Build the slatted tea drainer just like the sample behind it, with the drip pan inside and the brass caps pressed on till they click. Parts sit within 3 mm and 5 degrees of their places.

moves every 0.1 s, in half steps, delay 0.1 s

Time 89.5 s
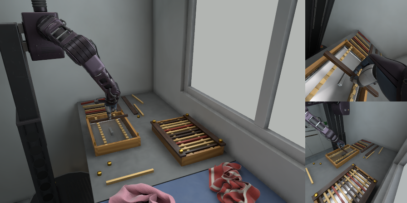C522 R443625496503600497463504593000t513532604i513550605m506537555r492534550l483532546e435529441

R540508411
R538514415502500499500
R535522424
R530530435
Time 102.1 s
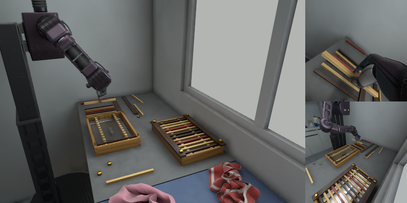C522 R417626557501600499467501594001t513529605i513548605m505537556r492533550l483532546e440566476

R548500395497498500500
R547500393
R547500396
R547500396
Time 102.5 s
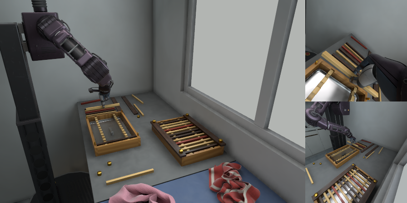C522 R426626536501600498466502594001t513529605i513548605m505537556r492533550l483532546e441552460

R548502395499498498500
R547500393
R547500396497498500500
R547500396
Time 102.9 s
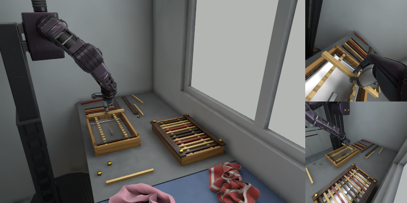C522 R436626515502600498465503594001t513529605i513548605m505537556r492533550l483532546e439538448

R546502399
R543504401499498498500
R542508407
R538514412
